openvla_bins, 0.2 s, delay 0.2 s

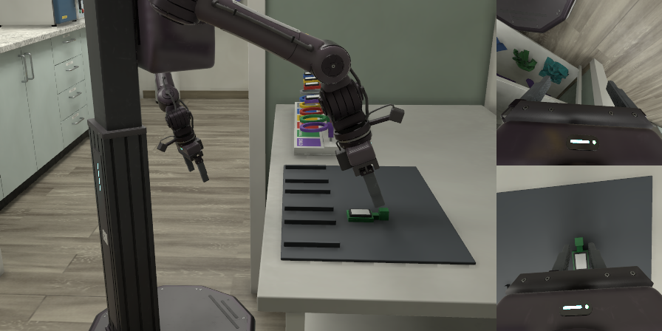R 251 60 1127, 38 88 28, -7 33 -94, 35. L -171 24 1959, 27 85 45, -47 -29 83, 110. Base. Camera 1305, -1 -94 -33

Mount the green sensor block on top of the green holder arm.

129 128 128 128 130 122 82 128 128 128 128 128 128 255 128 128 128
